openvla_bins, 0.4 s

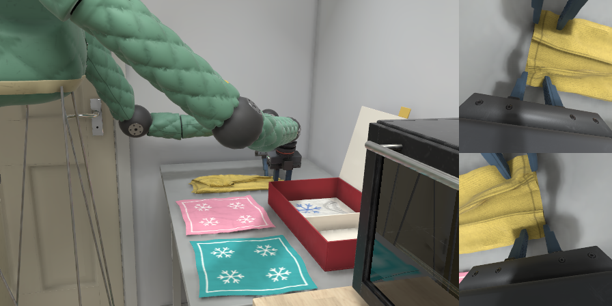R 186 111 1467, -5 91 42, 98 -4 21, 32. L 162 81 1572, 6 100 -6, -98 5 -21, 32. Base. Camera 506, 1 -97 -26

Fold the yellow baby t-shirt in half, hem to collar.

128 128 128 129 126 128 71 128 128 128 128 128 128 67 128 128 128
